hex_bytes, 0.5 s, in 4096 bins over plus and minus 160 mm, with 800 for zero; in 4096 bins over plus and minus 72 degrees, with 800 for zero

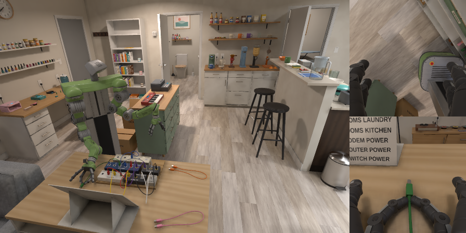R -680 968 1026, -11 41 -91, -99 0 12, 126, tips 18 -84 142, 18 82 143, -18 11 146, -18 -6 144. L -203 914 1615, 0 100 0, -80 0 -60, 126, tips 18 74 147, 18 -74 147, -18 -74 147, -18 74 147. Base. Camera 1775, -2 43 90, 100 4 0

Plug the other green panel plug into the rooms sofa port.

8D98027A580080080000D80080080080080080080080E80A800800800800800800800800800000800800800800800800800800800800800800800800800
